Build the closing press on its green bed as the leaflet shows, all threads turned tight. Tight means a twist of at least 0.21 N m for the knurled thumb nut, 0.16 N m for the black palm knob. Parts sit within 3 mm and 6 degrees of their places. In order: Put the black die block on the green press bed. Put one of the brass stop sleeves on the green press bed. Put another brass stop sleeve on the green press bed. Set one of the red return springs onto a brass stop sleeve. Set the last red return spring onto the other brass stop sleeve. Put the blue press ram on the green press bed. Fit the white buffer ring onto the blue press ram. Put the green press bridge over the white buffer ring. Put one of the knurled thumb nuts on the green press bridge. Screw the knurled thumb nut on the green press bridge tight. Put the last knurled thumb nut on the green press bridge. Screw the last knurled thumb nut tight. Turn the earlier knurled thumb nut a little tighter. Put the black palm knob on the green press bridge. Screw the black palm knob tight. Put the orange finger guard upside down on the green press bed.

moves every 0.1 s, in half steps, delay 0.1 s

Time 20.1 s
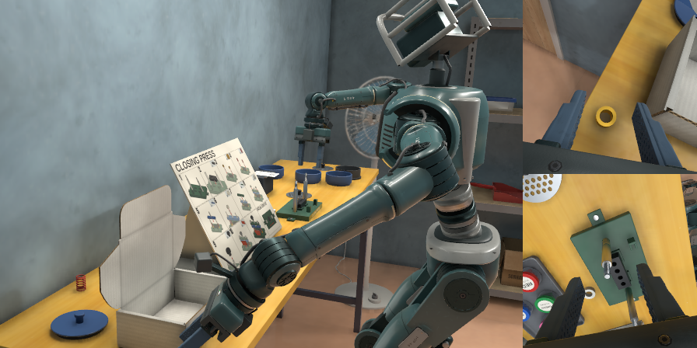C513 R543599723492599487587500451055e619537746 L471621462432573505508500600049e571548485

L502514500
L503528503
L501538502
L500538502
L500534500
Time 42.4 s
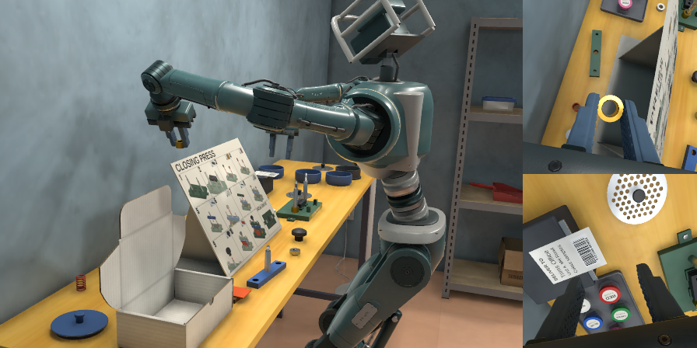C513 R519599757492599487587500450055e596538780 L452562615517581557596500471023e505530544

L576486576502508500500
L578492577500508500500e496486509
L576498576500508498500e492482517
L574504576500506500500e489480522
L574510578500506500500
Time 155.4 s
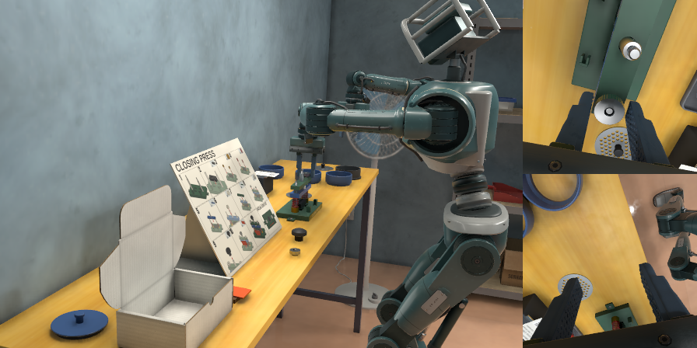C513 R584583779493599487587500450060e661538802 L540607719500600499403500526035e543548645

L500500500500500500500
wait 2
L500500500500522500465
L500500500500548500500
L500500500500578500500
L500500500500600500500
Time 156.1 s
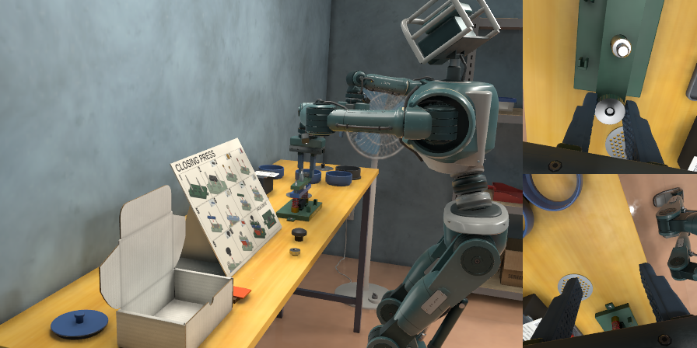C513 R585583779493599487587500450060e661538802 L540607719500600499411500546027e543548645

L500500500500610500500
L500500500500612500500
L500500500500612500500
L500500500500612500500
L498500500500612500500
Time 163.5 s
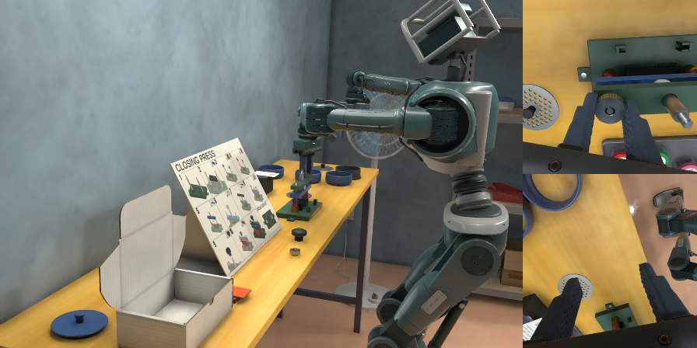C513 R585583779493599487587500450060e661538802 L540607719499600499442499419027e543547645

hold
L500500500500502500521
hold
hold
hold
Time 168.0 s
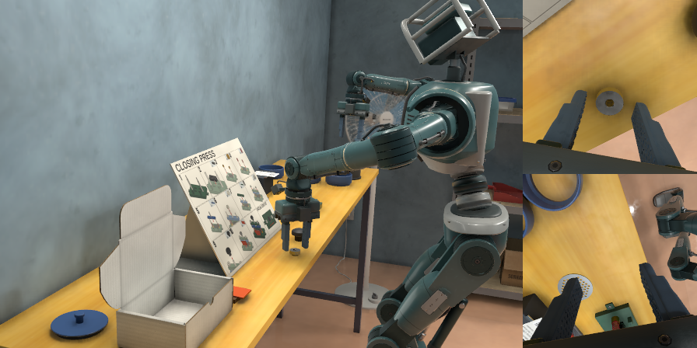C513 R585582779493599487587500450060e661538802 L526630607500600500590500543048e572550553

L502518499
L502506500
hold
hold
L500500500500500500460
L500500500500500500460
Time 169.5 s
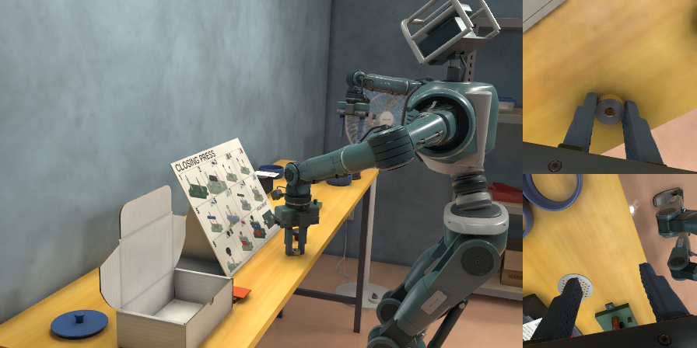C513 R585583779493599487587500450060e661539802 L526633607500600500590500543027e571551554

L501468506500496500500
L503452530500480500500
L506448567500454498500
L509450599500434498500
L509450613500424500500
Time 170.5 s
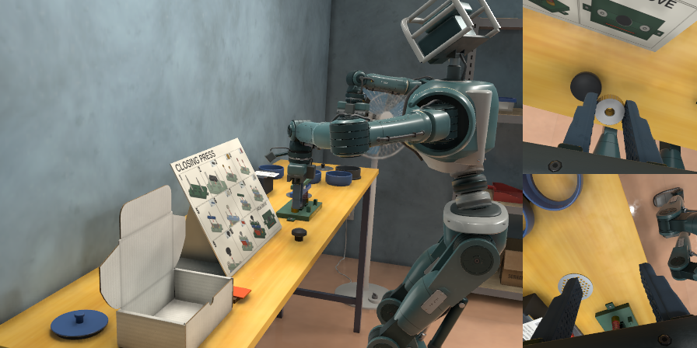C513 R584583779493599487587500450060e661538802 L529610647500600500518500598027e551548573

L510446620500416498500
L512448618500418500500
L512452618500418500500
L510458618500418500500
L509472613500420500500
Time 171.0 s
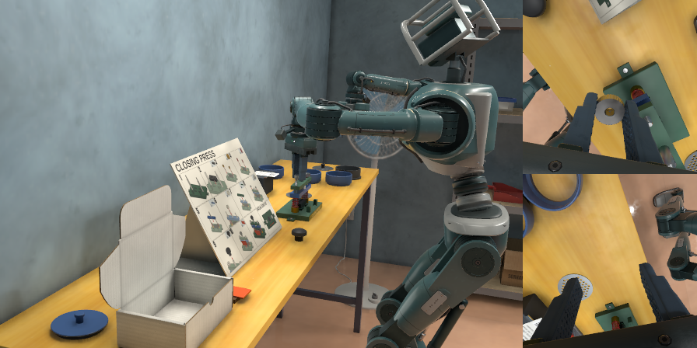C513 R584583779493599487587500450060e661539802 L531596681500600499440501580027e538543607

L509494591502436500500
L505518555502460500500
L501528523502482500500
L501518506500494500500
hold
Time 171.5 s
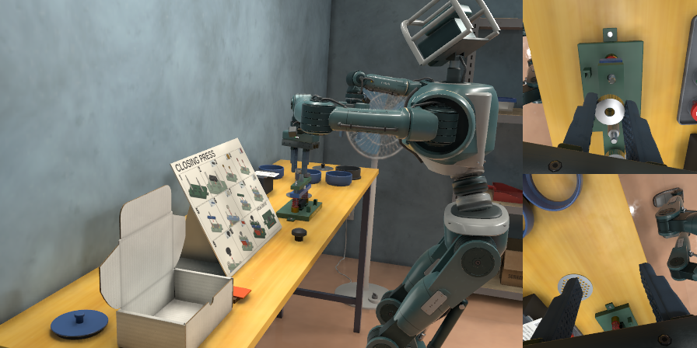C513 R584583779493599487587500450060e661539802 L532599695500600499417500557027e538544620

hold
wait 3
L500500498
hold
hold
hold
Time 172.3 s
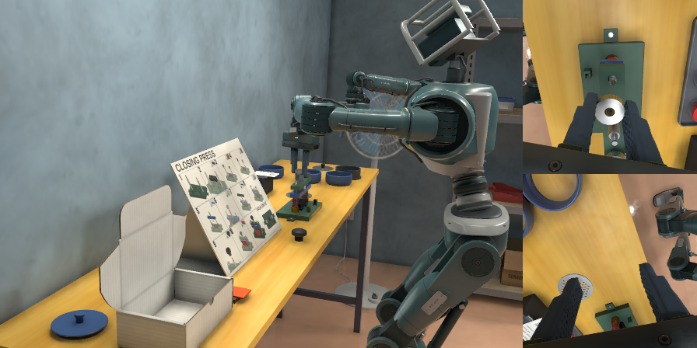C513 R585583779493599487587500450060e661539802 L533599694500600499418500557027e537544620

L489504485
L482510473498500501500
L485522478
L494530492
L498530500
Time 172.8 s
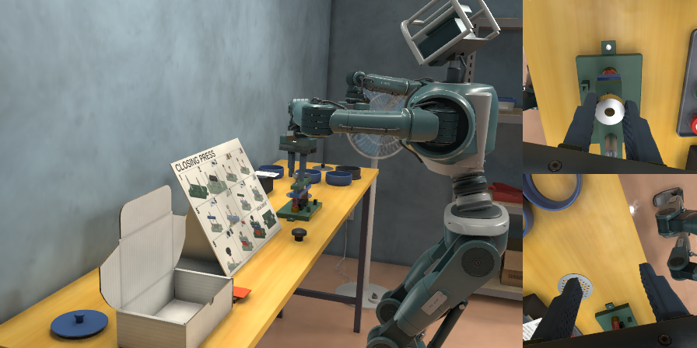C513 R585583779493599487587500450060e661539802 L530603691499600498418500557027e537545617

L500524500
L500516498
hold
hold
L498502500500522500500
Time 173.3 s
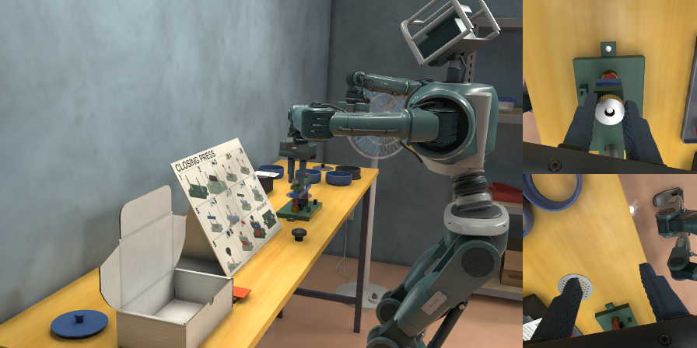C513 R585583779493599487587500450060e661539802 L530606691499600498418500557027e537547617

L498502500500548500500
L498502500500578500500
L498502500500600498500
L500502500499610498500
L500502500499612498500e500492500
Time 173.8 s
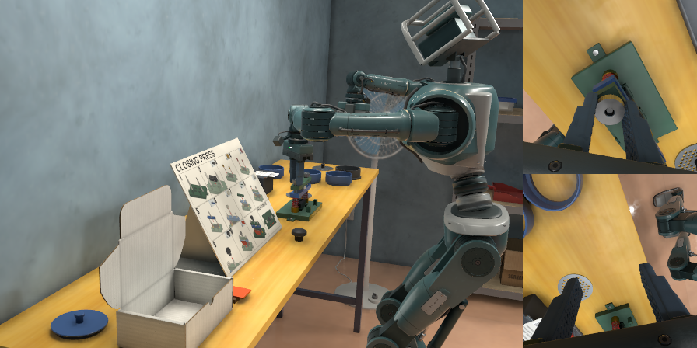C513 R585583779493599487587500450060e661539802 L530606691499600499474501596027e537547617

L500502500498612500500
L500502500498612500500
L500502500498614500500
L500502500498612500500
L500502500498612500500
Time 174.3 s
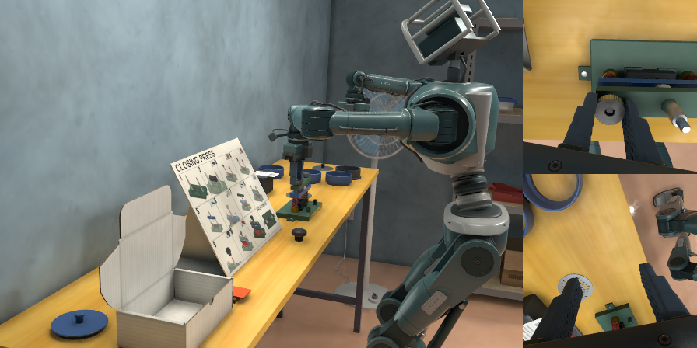C513 R585583779493599487587500450060e661539802 L530606691499600499560501580027e537546617

L500502500498612500500
L500502500498612500500
L500502500498612500500
L500502500498612500500
L500502500498612500500
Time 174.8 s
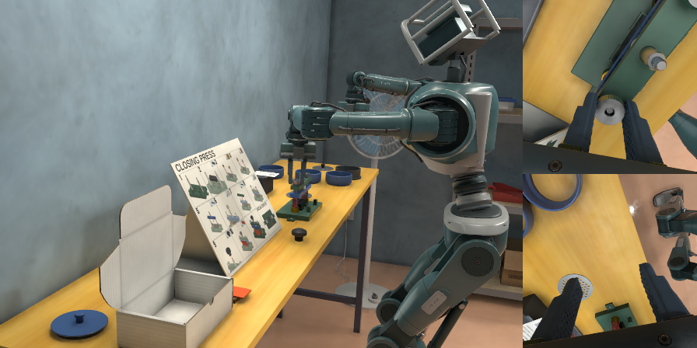C513 R585583779493599487587500450060e661539802 L530606691499600499600501493027e537547617

L500502500498614500500
L500502500498612500500e500492500
L500502500499612498500
L500502500499612498500
L500502500499612498500
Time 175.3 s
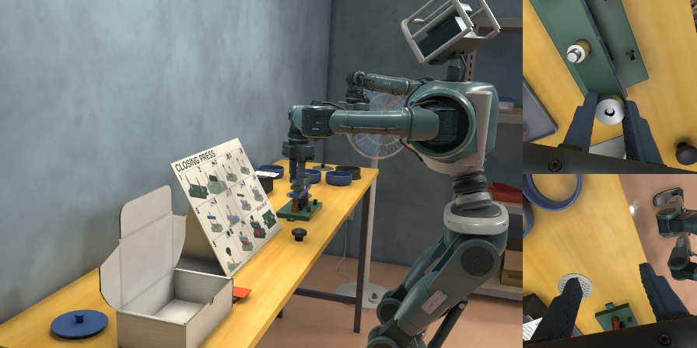C513 R585582779493599487587500450060e661538802 L530606691499600499547499412027e537546617

L500502500498614500500
L500502500498612500500
L500502500498612500500
L500502500498612500500
L500502500496614499500
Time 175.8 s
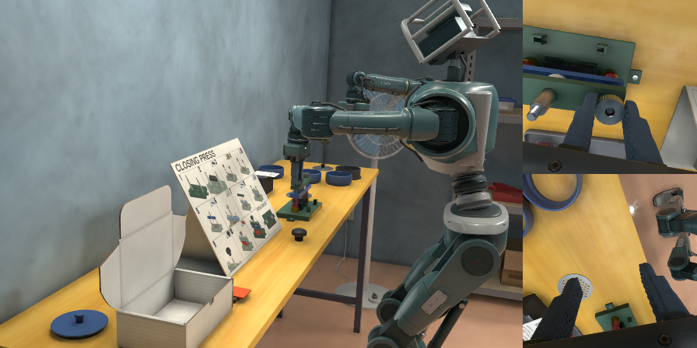C513 R585583779493599487587500450060e661538802 L530606691499600499442499419027e537546617

L500502500496612499500
L500502500498604500500
L500502500500566500500
L500502500500526500500
hold
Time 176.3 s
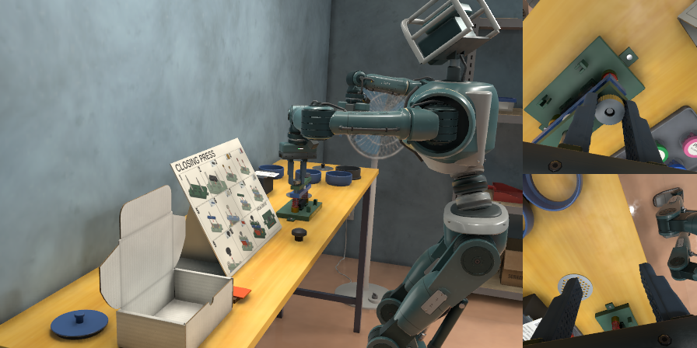C513 R585583779493599487587500450060e661538802 L530606691499600499403499475027e537546617

hold
L500502500500478500510
L500502500500452502508
L500500500500422502500e500494502
L500498500500400500500
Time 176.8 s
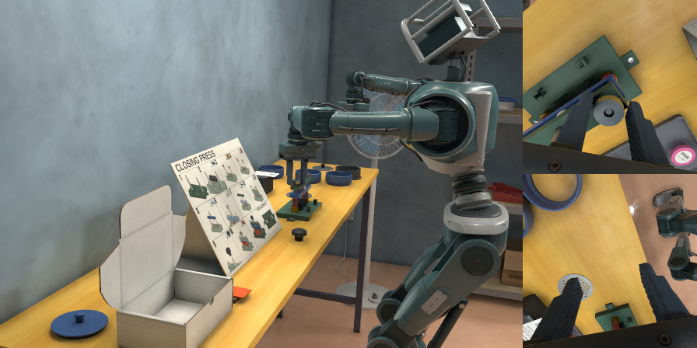C513 R584583779493599487587500450060e661538802 L530607691499600498411498455035e537547617

L500498500500390500500
L500500500500388500500
L500500500501388502500
L500500500501388502500
L500500500502388500500
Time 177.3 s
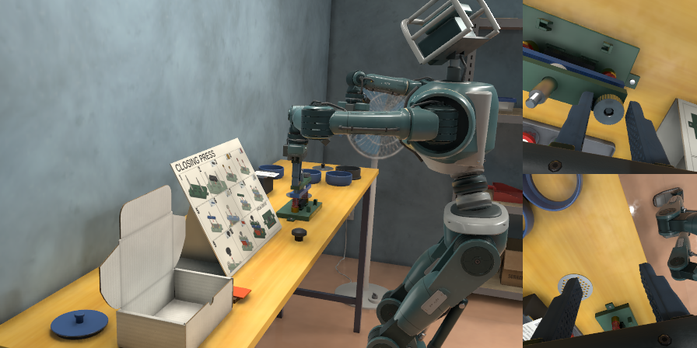C513 R585583779493599487587500450060e661539802 L530606691499600498489498401035e537546617

L500500502500388500500
L500500502500388500500
L502500500500390500500e500492502
L500500500501388502500
L500500500501388502500
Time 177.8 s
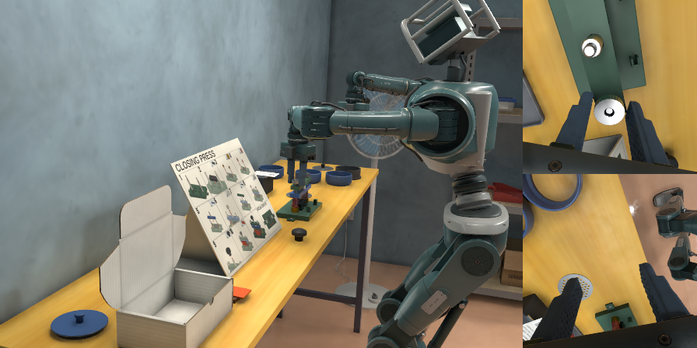C513 R584582779493599487587500450060e661538802 L530606691499600498584499445035e537546618

L500502500500388500500
L500500500500388500500
L500500500500388502500
L500500500501388502500
L500500500502388500500
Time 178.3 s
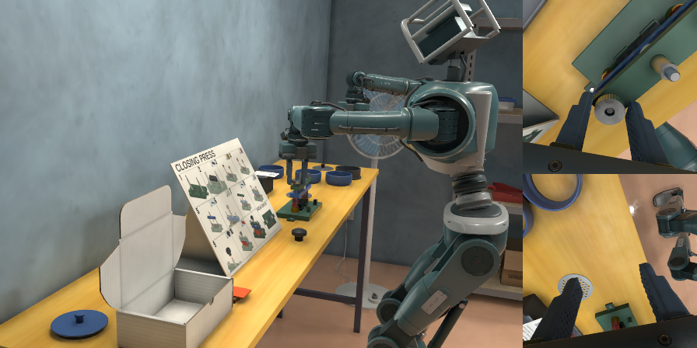C513 R585583779493599487587500450060e661538802 L530606691499600498595501533035e537546618

L500500500500390500500
L500500500500390500500
L500500502500388502500
L500500500500388502500
L500500500500388500500
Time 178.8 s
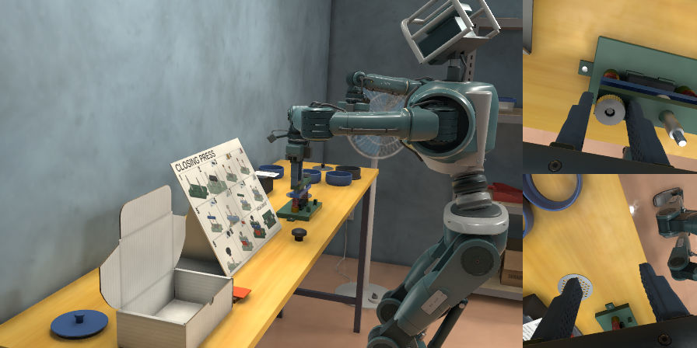C513 R585583779493599487587500450060e661538802 L530606691499600498524502597035e537547617

L500500500502388500500
L500500500501388502500
L500500500500388502500e500496500
L500500500500388500500
L500500500500388500500
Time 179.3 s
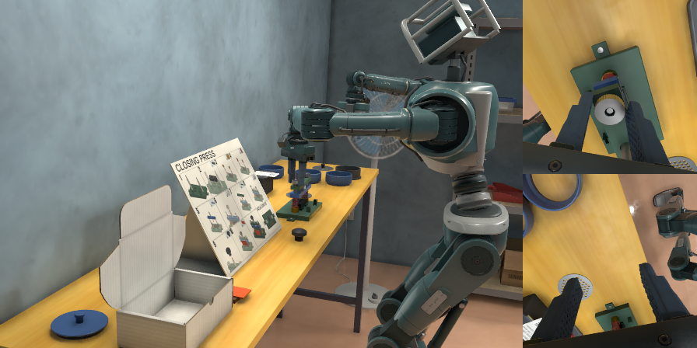C513 R585583779493599487587500450060e661538802 L530606691499600498431501572035e537547617

L500500500500394500500
L500500500500432500500
L500500500500472500500
hold
L500500500
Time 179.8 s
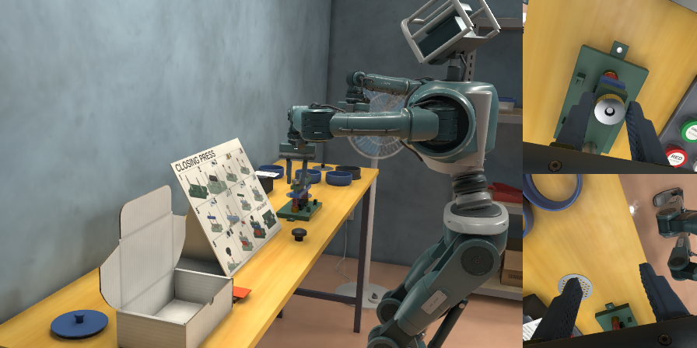C513 R585583779493599487587500450060e661538802 L530606691500600498402500519035e537548617

L500500500500506500465
L500500500500524500500
L500500500500546500500
L500500500500576500500
L500500500500598500500
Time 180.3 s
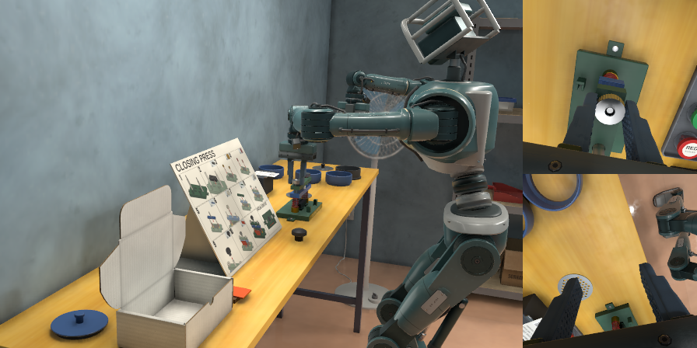C513 R585583779493599487587500450060e661538802 L530606691499600498413500549027e537548617

L500500500500610500500
L500500500500612500500
L500500500499612498500
L500500500499612498500e500494500
L500500500498612500500
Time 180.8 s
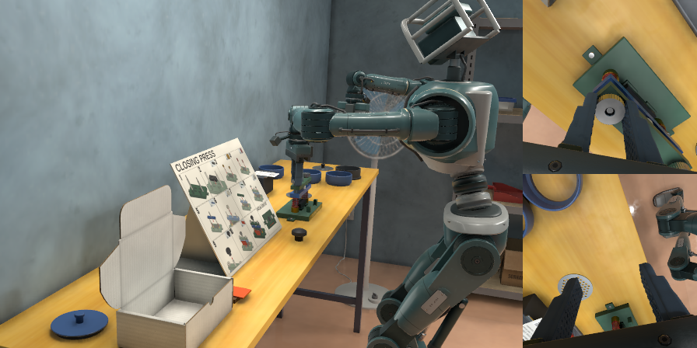C513 R585583779493599487587500450060e661538802 L530606691500600499484501599027e537548617

L500500500498612500500
L500500502498612500500
L500500502498612500500
L500500502498612500500
L500500502498614500500
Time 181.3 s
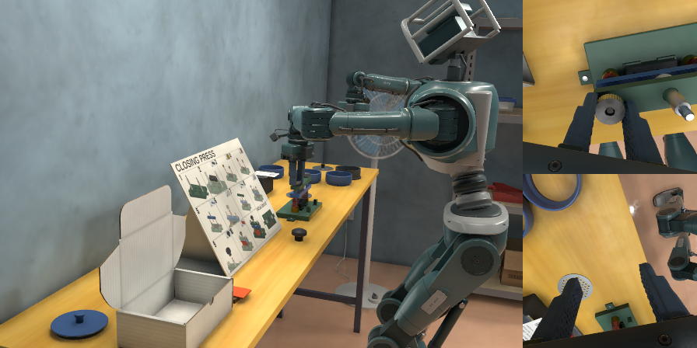C513 R585583779493599487587500450060e661538802 L530607691500600499575501566027e537547617

L500500502500612500500
L500500502500612500500
L500500502500612498500
L500500502499612498500
L500500502499612498500
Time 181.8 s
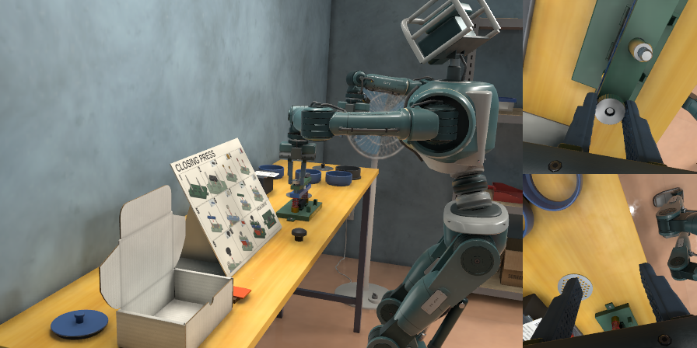C513 R585583779493599487587500450060e661538802 L530607691499600498596500472027e537547617

L500500502499612498500e500494500
L500500502500612498500
L500500502499612498500
L501500502499612498500
L502500500499612498500
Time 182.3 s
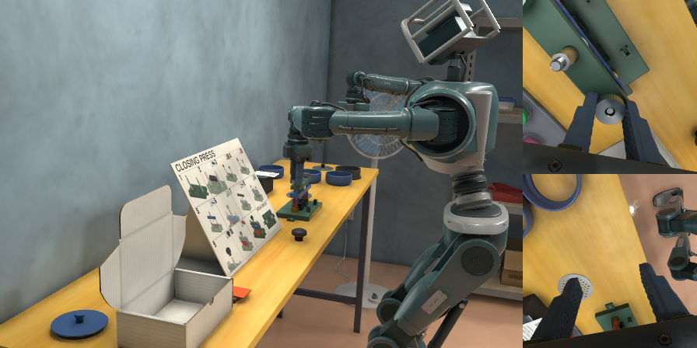C513 R585583779493599487587500450060e661538802 L530607691499600498528499404027e537546617

L500500500498614500500
L500500500498612500500
L500500500498612500500
L500500500498614500500
L500500500498612500500
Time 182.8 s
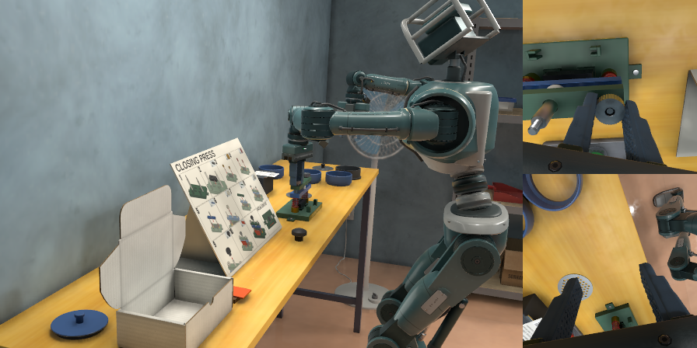C513 R585583779493599487587500450060e661538802 L530607691499600499426499433027e537547617

L500500500498604500500
L500500500498566500500
L500500500498528500500
hold
hold
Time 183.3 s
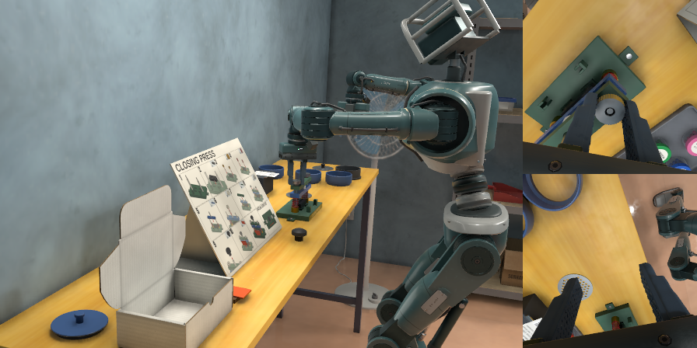C513 R585583779493599487587500450060e661538802 L530607691499600499403499477027e537547617

L500500500500476500510e500492502
L500500500500450500508
L500500500500422502500
L500500500500402502500
L500500500500392502500
